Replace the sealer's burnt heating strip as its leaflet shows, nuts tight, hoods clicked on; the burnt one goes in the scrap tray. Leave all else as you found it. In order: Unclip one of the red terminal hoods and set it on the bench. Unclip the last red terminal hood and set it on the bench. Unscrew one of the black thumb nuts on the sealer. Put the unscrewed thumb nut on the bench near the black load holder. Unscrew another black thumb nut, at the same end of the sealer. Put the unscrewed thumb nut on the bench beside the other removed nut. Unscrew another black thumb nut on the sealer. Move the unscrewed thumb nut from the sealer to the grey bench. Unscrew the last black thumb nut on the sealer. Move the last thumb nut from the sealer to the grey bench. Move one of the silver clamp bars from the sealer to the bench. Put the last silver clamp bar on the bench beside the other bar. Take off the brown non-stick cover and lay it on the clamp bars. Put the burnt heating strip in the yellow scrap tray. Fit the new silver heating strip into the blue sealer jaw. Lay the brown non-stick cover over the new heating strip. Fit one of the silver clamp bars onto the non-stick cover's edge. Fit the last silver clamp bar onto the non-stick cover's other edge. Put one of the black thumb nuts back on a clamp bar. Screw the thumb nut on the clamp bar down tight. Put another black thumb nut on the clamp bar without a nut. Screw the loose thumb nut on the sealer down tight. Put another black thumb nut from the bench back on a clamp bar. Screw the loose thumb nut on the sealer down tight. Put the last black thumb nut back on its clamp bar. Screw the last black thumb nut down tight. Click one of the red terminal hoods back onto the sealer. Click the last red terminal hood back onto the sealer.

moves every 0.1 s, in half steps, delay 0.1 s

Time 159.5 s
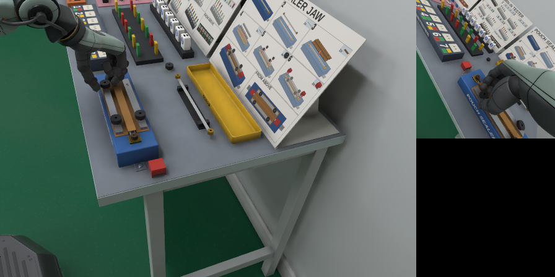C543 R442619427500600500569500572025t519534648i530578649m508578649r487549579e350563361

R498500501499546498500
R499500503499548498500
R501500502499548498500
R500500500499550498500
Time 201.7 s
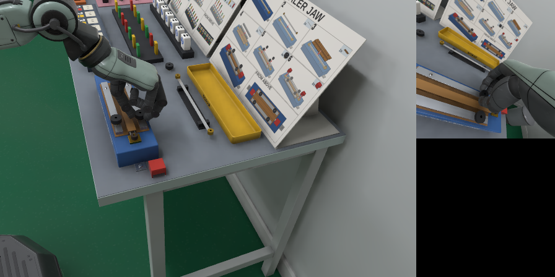C543 R468619400500600499597500524014t520541648i530573649m508574649r487552567e357563363

R502500496501450502500
R503500498500448500500
R502500499500446500500
R502500496501442502500
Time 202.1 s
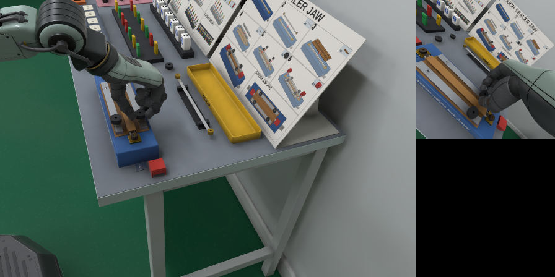C543 R468619400501600499580500560014t520541648i530573649m508574649r487552567e361562363

R502500496501438502500
R503500498501434502500
R503500498501430502500
R503500498501424502500
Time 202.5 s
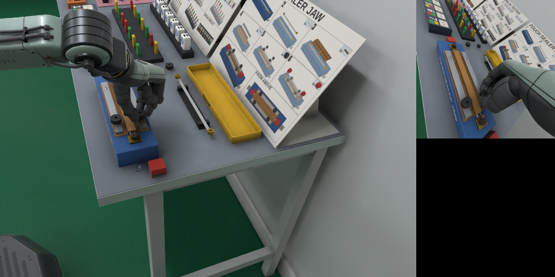C543 R468619400501600500542500591014t519541648i530573649m508574649r487552567e372560362

R503500498499420503500
R503500498499418503500
R504500499499418503500
R503500501499418503500
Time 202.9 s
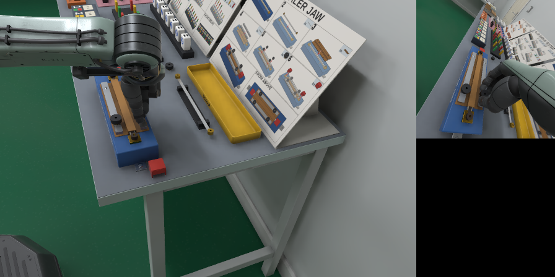C543 R468619400501600500481500598014t519541647i530573649m508574649r487552567e391553363

R503500501499418503500
R503500501499420503500
R503500501498424501500
R501500502498438501500t500511497i499494498m500494498
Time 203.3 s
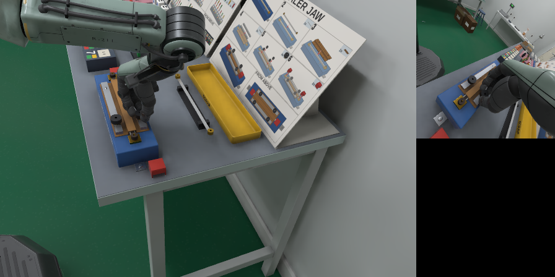C543 R469619400500600500428500569014t519541647i530573649m508574649r487552567e411540369

R500500500498464501500t500502500i500499500m500499500
R500500500500484500500t500499500i500501500m500501500
hold
R500500500498500501500i500501500m500501500
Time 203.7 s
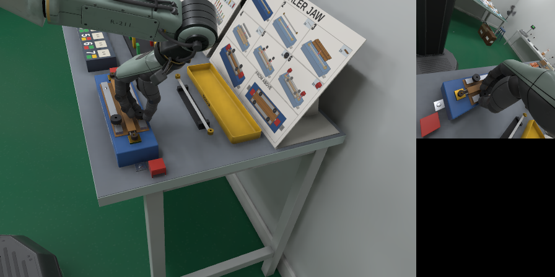C543 R469619400501600501413500549017t519539648i531574649m508575650r487552567e418533374

Rt500500499i500501500m500501500
Rt500498500i500503500m500502500
R500500500500512500500t500498500m500502500
R499500498500540500500m500502500
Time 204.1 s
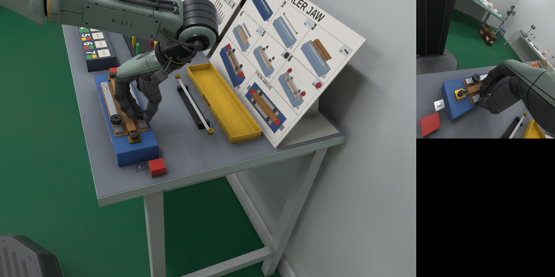C543 R469619400500600500414500550020t519538648i531576649m508577650r487552567e419532374

R499500498500562500500r500499501
R498500497502574499500r500499502
R499500498502578499500i500499500
R497502499502580499500
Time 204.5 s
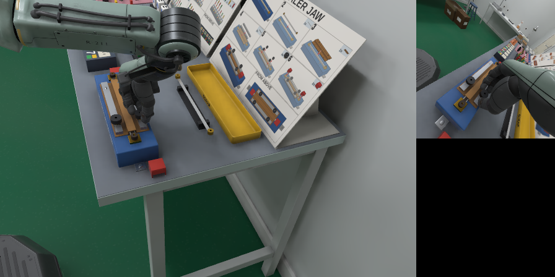C543 R469619400500600499447501585022t519537648i531577649m508579650r487551568e408543368

R498502501502582499500t500499500r500499502
R498502501502584499500
R497500499502584499500
R497500499500580500500
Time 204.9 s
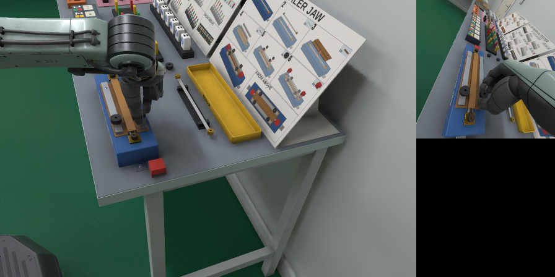C543 R469619400500600500508500600023t519536648i531577649m508579650r487550570e389554363

R498500501500576500500
R498500501501572497500i500501500r500500501
R498500501501566497500t500499500r500499503
R498500501499562498500
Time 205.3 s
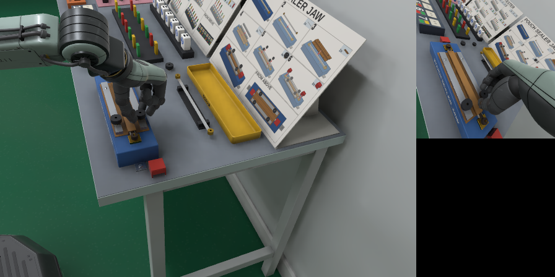C543 R468619400499600500561500579023t519536648i531577649m508579650r487550571e370561362

R498502501499558498500
R499502503499554498500r500500502
R501500502499552498500t500499501r500500504
R501500502499552498500i500501500r500499505
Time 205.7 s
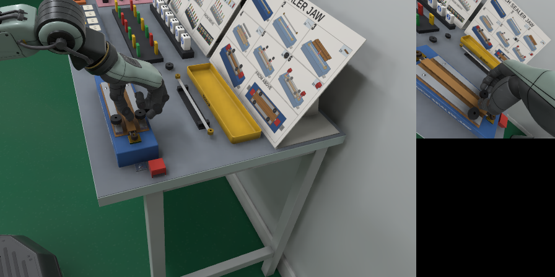C543 R468619400499600500589500545024t519535648i531578649m508579650r487549574e360563363

R498500501499550498500
R498500501499548498500r500500503
R499500503500550500500
R501500502500552500500r500500501
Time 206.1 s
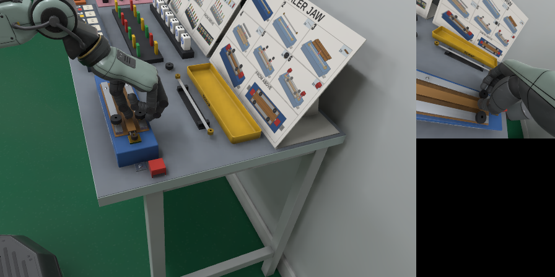C543 R468619400500600500600500508025t519534649i531578649m508579650r487548579e357563363

R501500502498554501500
R499502503498556501500
R501502502500560500500
R501500502500566500500
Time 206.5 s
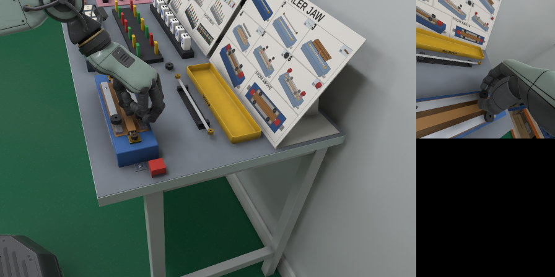C543 R468619401500600501594500465026t519534649i531578649m508579650r487548580e360562367

R501500502498572501500
R502500503498574501500
R502500503499578503500
R501500502499580503500
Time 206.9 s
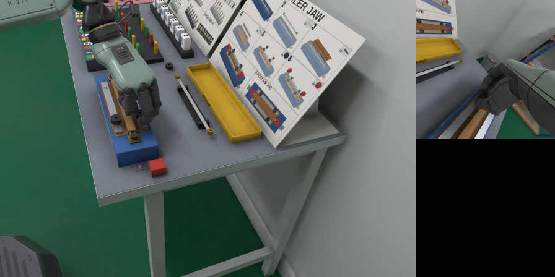C543 R468619401501600501561500421026t519534649i531578649m508579650r487548580e371559375

R501500502499580503500
R503500501499580503500
R503498501501580504500t501502500m500499500
R502498499501578504500t501505500i500497500m500496500
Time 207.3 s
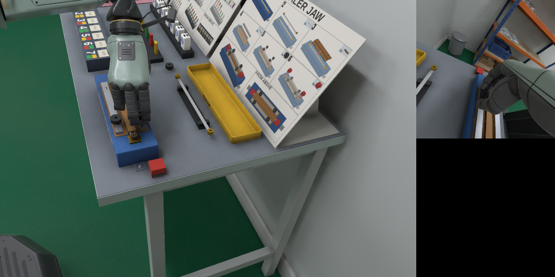C543 R469619401502600500503500400026t519534649i531578649m508579650r487548580e388551386

R502498499499574503500m500495500
R500498500501548502500
R500498500502518503500i500497501m500500499
Rt501511497i499496499m500494497r500500499
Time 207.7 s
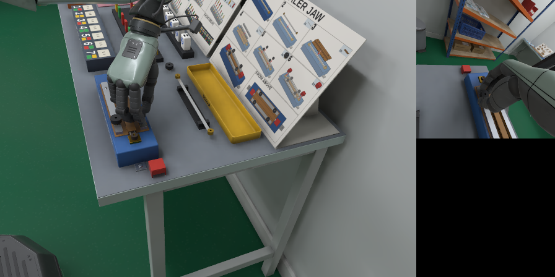C543 R469619401501600499460500408019t520538649i531576649m508577650r487548580e403540391

Rt502524492i498491497m499488495r500500496
Rt503529488i498489495m499485494
Rt501520493i499493497m499489496r500500496
R497498499500484500500t501515495i499495498m500491497r500500497
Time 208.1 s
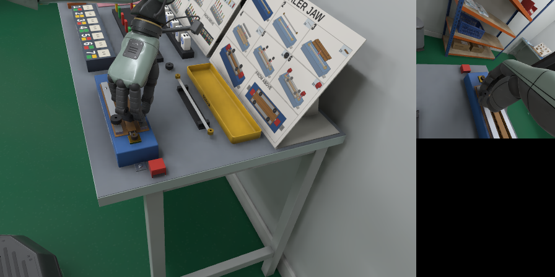C543 R469619401500600500460500408014t520542648i530573649m508575649r487548576e404539391

R497498499500454500500r500500497
R497500499500430500500t500515495r500500497
R497500499502422499500t499517494i499493498r500501497
R497500499501420497500t499519493i499492498m500490496r500501497
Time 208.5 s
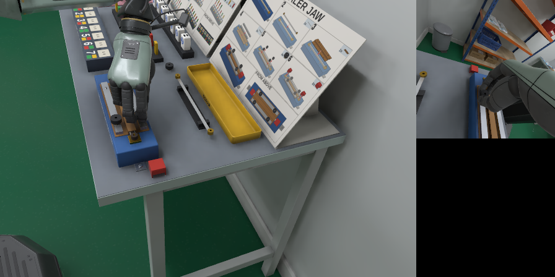C543 R469619401499600500498500400015t521541648i530574649m508575650r487548572e395546389

R497500499499418498500t499521492i499491497m500489495r500501497
R499500498499418498500r500501497
R499500498501420497500t499520493
R498500497501422497500
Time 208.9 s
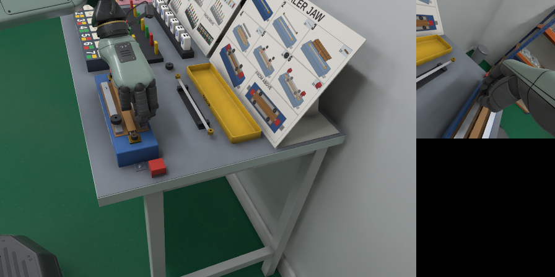C543 R468619401499600500557500418014t521541648i530573649m508575649r487550569e377557379

R499500498502424499500i499493498m499489496r499502499
R501500497502428499500
R501500497501434497500
R501500497501438497500
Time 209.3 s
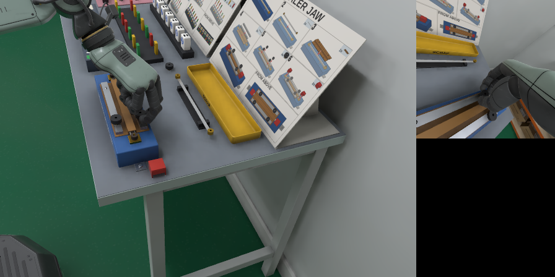C543 R468619401499600500592501461014t521541648i530573649m507575649r486552567e364562369

R501500497502440499500
R501500497502444499500t499519493m500491496
R501500497502448499500
R502500496502450499500
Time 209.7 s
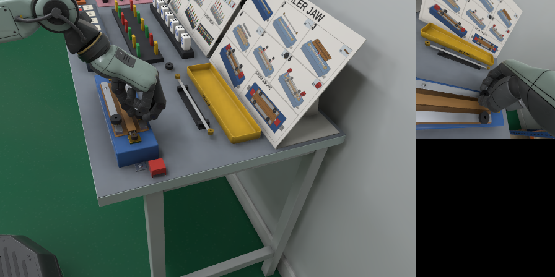C543 R468619401500600499600500505014t521541648i530574649m507575649r486552567e358563364

R502500496502450499500
R502500496502450499500
R503500498501450502500
R503500498501450502500t498520492m500490496
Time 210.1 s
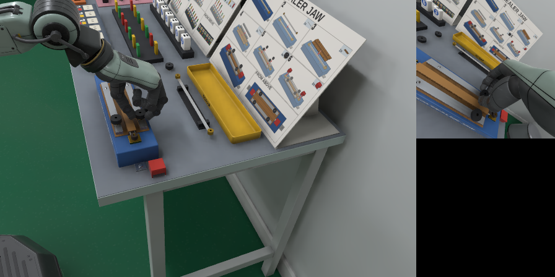C543 R468619400500600500590500543014t521541648i530574649m507575649r486552567e358563363

R503500498500446500500
R503500498500442500500
R503500498501438502500
R505500497501434502500t499522492i499491497m500488496
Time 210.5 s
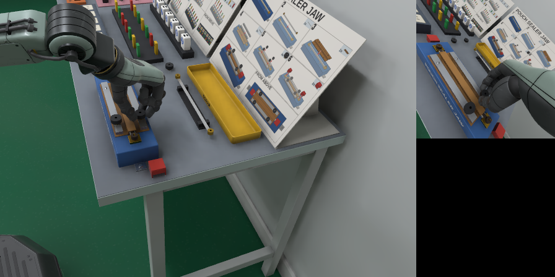C543 R468619400501600499564500577014t520541648i530574649m507575649r486552567e365562363

R506500498501428502500t499523491m500488495
R504500499501424502500
R504500499501422502500
R504500499501418502500
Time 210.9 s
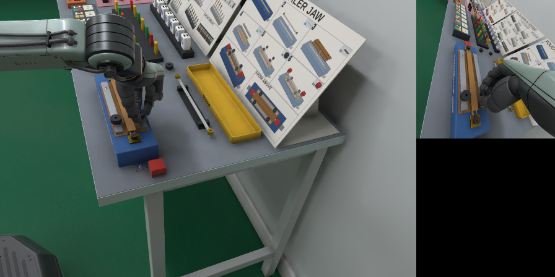C543 R468619400501600500513500599013t519541647i531573649m508575649r486552567e381558362

R506498501499416503500t500522492
R506498501499416503500
R504500502498418501500
R504500502498422501500
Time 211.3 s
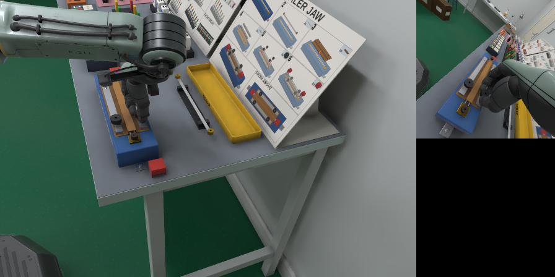C543 R469619400501600500451500587013t518542647i531573649m508575649r486552567e402547365

R504498502499424503500t501521493i498493498m500489496
R502498503499436503500t500513496i499496499m500493498
R501498502500462500500t500502500i500499500m500499500
R501498502500486500500t499500500i501500500m500500499
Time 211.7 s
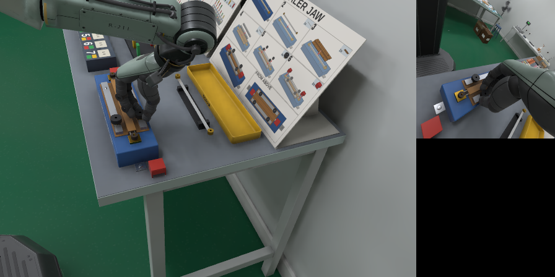C543 R469619400500600500415500552014t519541648i531574649m508576650r486552567e418533373

Rt499500500i500501500m500500499
Rt499500499m500500499
Rt499499499i500501499m500501500
Rt499498499i500502499m500502500
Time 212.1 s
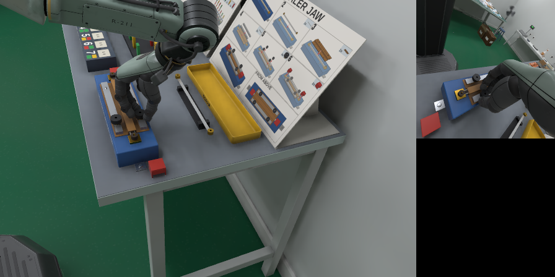C543 R469619400500600500413500550018t519539648i531575649m508577649r486552567e420531374

R498500501500510500500
R497500499500536500500
R498498497500560500500m500499500
R498498497500574500500t501496502i500504502m500500501r501497510
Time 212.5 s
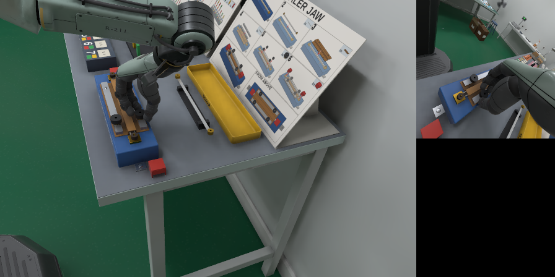C543 R469619400500600500424500565021t518537647i531577648m508579649r486552567e416535372

R497500499500580500500t501498501m501500500r501496512
R497502499502582499500t502505499i499500500m500498499r501498509
R497502499502584499500t501499500i500499500m501500500r500500505
R497500499500584500500r500500502
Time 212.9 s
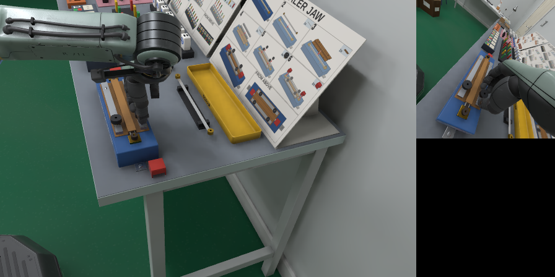C543 R469619400500600500476500597022t519538648i531579649m508578649r487549578e399549365

R497500499500582500500m500501501
R498502501501580497500
R498502501501576497500
R498500501501572497500
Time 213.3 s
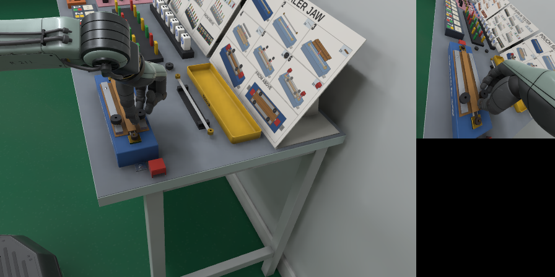C543 R468619400499600500537500593026t519534648i531579650m508579650r487548580e379558362

R498500501499568498500
R498502501499562498500
R498502501501558497500
R498500501499556498500
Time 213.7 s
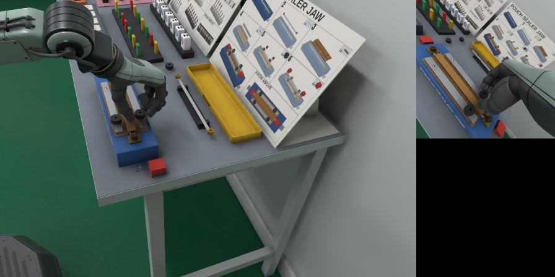C543 R468619400499600500578500563026t519534649i531579650m508579650r487548580e364562363

R501500502499552498500
R501500502499550498500
R498500501499550498500
R498500501500548500500
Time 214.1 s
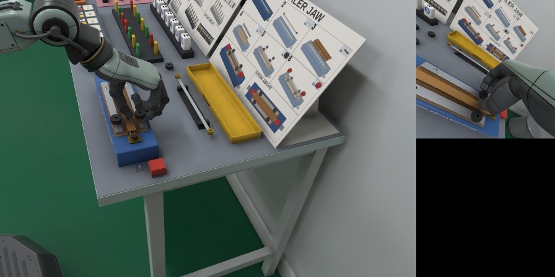C543 R468618400500600500596500527026t520534649i531579650m508579650r487548580e358563363

R501502502500548500500
R502502503497552499500
R499500503498554501500
R501500502500558500500
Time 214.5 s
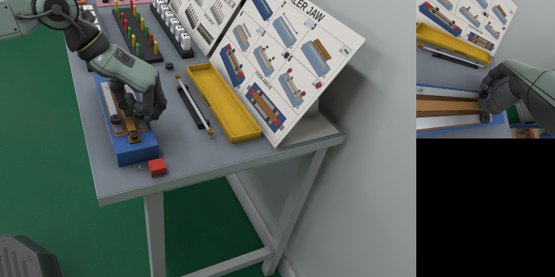C543 R468619400500600500599500487026t520534649i531579650m508579650r487548580e358563365

R501500502500562500500
R501500502498566501500
R501500502498570501500
R502500503498574501500
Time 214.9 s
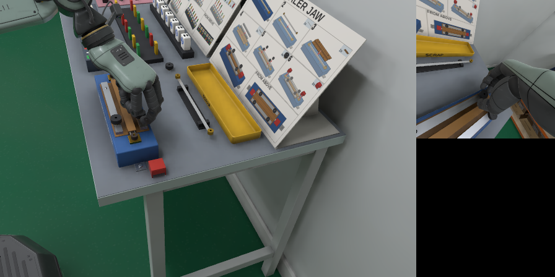C543 R468619401501600501581500442026t519534649i531579650m508579650r487548580e365561370

R502500503499578503500
R501500502499580503500
R501500502499580503500
R503500501499580503500
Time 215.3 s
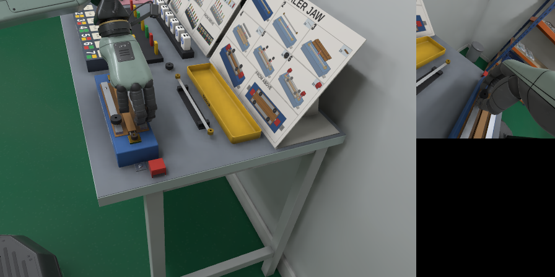C543 R468619401501600500534500406026t520534649i531579650m508579650r487548580e379556381

R502500499499580503500t500501500i500499500m500498500
R502498499501580504500t500505500i500495500m500495500
R502498499502574503500m500495500
R500498500501548502500t500501500i500498500m500499500
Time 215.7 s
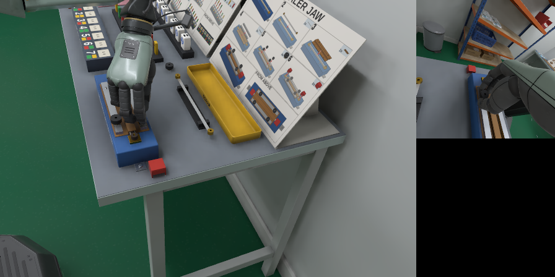C543 R469619401501600500473500404021t520536649i531576650m508576650r487548580e397545390

Rt501506498i499498499m500496498r500500499
Rt502518494i498493497m499490495r500500496
Rt503529489i498487495m499485493
Rt502527490r500500496
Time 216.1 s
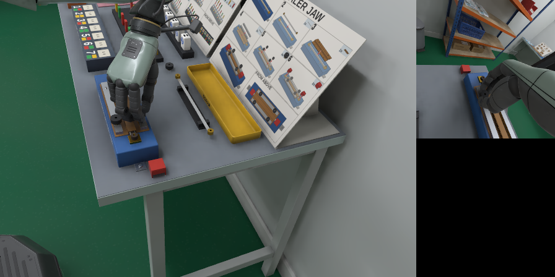C543 R469619401501600500460500408015t520540648i530573649m508575650r487548578e404540391

Rt503529488i498487496m499484493r500500497
R499498498501486502500t501522492i498491497m500487495r500500497
R497500499501454502500t501518493i498492497m500489495r500500497
R497500499500430500500r500501497
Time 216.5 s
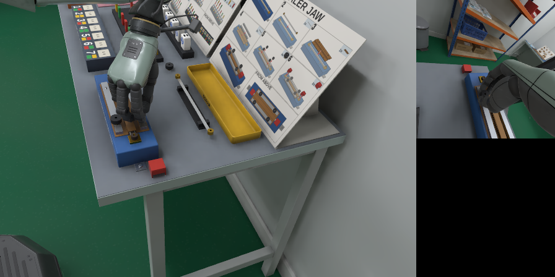C543 R469619401500600500469500405014t521541648i530573649m508575650r487549573e403541391

R497500499499422498500t500520493r500501497
R497500499499420498500t500523492i499491497m499488495r500501497
R497500499499418498500t501526490i499489496m499486494r500501497
R497500499501418497500t501528489i499487496m499485494
